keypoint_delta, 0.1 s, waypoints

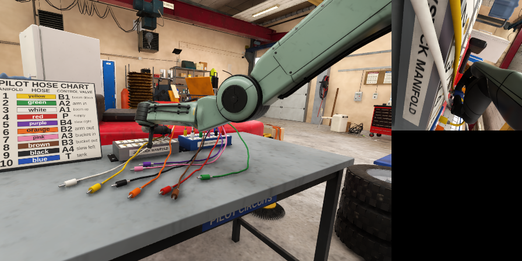R -136 173 887, 55 36 75, -81 3 58, 2, tips 18 39 128, 24 66 132, 8 54 75, -14 52 67. Camera 1100, 1 18 98, 100 -4 0

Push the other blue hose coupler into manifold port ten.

R500494498497501504505500498t506524488i505477484m500500500r500500500
